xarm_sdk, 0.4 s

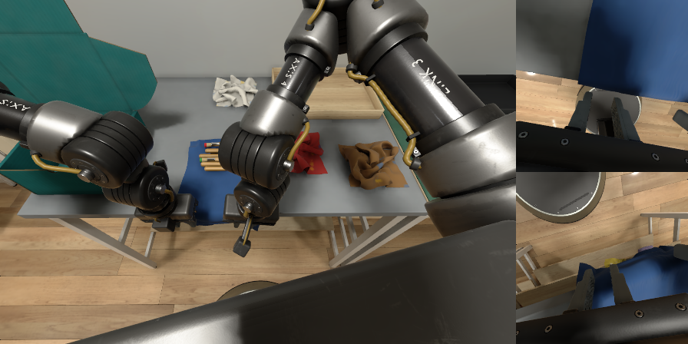R 323 -32 5, 14 17 -98, 24 95 20, 25. L 361 110 6, 6 -9 -99, -26 -96 7, 30. Base. Head -14 55. Camera 120 -17 514, 56 -14 -82, -24 -97 0
right.set_servo_cartesian([323.2, -32.2, 5.4, 168.3, 5.1, 165.0])
right.set_gripper_position(192)
left.set_servo_cartesian([360.8, 109.6, 6.5, 175.7, -5.0, -14.5])
left.set_gripper_position(234)
base.move(0.0, 0.0, 0.0)
head.move(-13.9, 55.1)

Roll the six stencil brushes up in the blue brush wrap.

right.set_servo_cartesian([323.2, -32.2, 5.6, 168.3, 5.1, 165.0])
right.set_gripper_position(234)
left.set_servo_cartesian([360.8, 109.6, 6.6, 175.7, -5.0, -14.4])
